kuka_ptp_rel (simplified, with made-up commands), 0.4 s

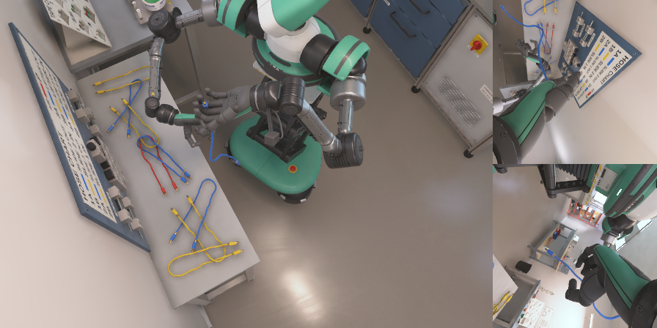R joints 64 53 -67 96 -33 67 15, 455 -43 1004, 36 89 -29, -93 38 -1, 14, tips 17 26 107, 17 68 108, 6 43 74, -10 40 66, -22 39 60. L joints 97 32 -31 92 -88 79 2, 513 43 1463, 47 -83 30, -15 27 95, 0, tips 64 -96 80, 23 -81 105, 5 -84 110, -13 -78 106, -32 -69 92. Torso joints 267. Base. Camera 781 427 2209, -27 -24 -93, -62 79 -2

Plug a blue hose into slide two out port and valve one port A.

R: GRIP(14.3)
L: SET_middle({middle_x 0.3, middle_y -0.3, middle_z 1.1})
SET_base({forward 1.8, left 0.0, turn_left -0.72})
